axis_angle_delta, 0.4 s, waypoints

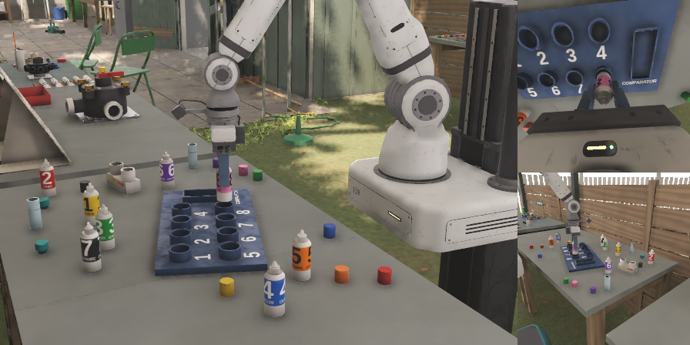R 462 -89 932, 0 0 -100, -26 -97 0, 31. Base. Camera 857 1158 1383, -34 -89 -32, -93 36 -1

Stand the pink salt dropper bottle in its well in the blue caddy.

position: 0.1 0.1 -2.2; rotation: -0.78 -0.62 0.09 0.1; gripper: 2.7
base: 0.0 0.0 0.0
